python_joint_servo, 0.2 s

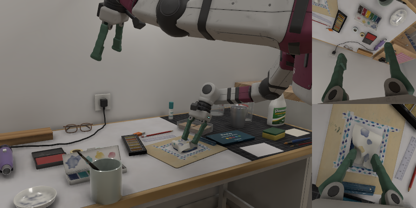R joints 4 50 65 -98 71 -82, 405 -392 788, 29 41 -86, 82 -57 1, 40. L joints 92 3 38 -157 101 -156, 603 -48 1141, 33 -21 -92, 9 98 -18, 100. Torso joints 750. Camera 258 682 1169, 26 -94 -22, -96 -27 2
right.servo_j([0.065, 0.877, 1.143, -1.704, 1.238, -1.426])
right.gripper.move(0.040)
left.servo_j([1.607, 0.059, 0.663, -2.742, 1.761, -2.728])
left.gripper.move(0.100)
torso.move(0.750)

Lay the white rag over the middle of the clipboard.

right.servo_j([0.063, 0.889, 1.160, -1.697, 1.243, -1.411])
left.servo_j([1.607, 0.059, 0.665, -2.743, 1.762, -2.727])
